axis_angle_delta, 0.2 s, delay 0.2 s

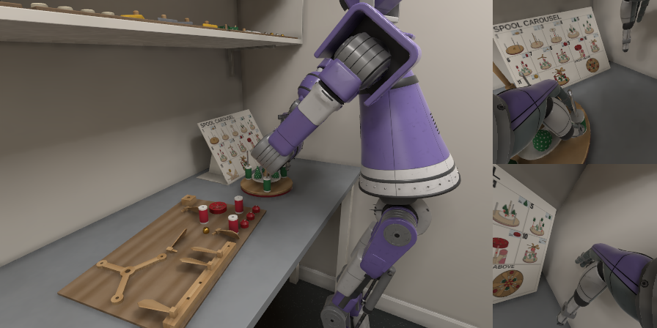R 490 -400 172, 27 -32 -91, 59 -69 42, 96, tips 15 -12 123, 21 106 124, 4 106 125, -13 107 122. L 387 -163 71, -4 -38 -92, -99 14 -2, 13, tips 15 -26 124, 16 -63 126, 7 -45 63, -10 -43 56. Base. Camera -135 899 501, 53 -78 -33, -84 -54 -4

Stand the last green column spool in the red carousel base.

right position: 0.0 0.0 0.0; thumb: 0.0 0.0 0.0; index: 0.0 0.0 0.0; ring: 0.0 0.0 0.0
left position: 0.0 0.0 -0.3; rotation: -0.58 -0.73 0.36 0.2; gripper: 0.0; thumb: 0.2 -1.5 -0.3; index: 0.2 1.5 -0.5; middle: 0.0 0.0 0.0; ring: 0.0 0.0 0.0
base: 0.0 0.0 0.0
